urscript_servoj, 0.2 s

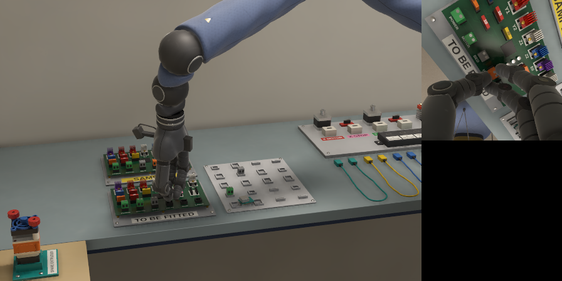R joints 115 5 -119 87 -70 18 -111, 831 69 50, 11 -11 -99, 19 -97 13, 0, tips 0 -11 175, 15 14 178, -15 -2 173. Torso joints 525. Base. Camera 6 1234 774, 48 -79 -39, -85 -52 -1
servoj([2.0064, 0.0825, -2.0797, 1.5190, -1.2228, 0.3212, -1.9453])
rq_move(255)
set_thumb([0.000, -0.011, 0.175])
set_index([0.015, 0.014, 0.178])
set_middle([-0.015, -0.002, 0.173])
set_torso([0.525])
set_base([0.000, 0.000, 0.0000])

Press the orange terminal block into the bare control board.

servoj([2.0023, 0.0831, -2.0793, 1.5151, -1.2263, 0.3287, -1.9423])
set_thumb([0.000, 0.014, 0.161])
set_index([0.015, -0.016, 0.162])
set_middle([-0.015, -0.014, 0.165])
set_base([0.000, 0.000, -0.0001])
